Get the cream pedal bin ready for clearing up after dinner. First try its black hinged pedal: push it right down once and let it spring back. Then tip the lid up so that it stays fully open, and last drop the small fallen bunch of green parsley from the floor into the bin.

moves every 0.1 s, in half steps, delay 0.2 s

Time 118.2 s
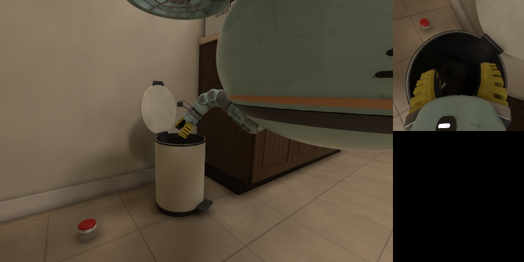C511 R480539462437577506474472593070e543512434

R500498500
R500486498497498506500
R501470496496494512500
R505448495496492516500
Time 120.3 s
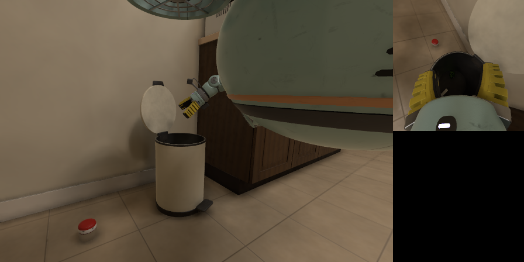C511 R485514458424565498472470591070e551502439

done
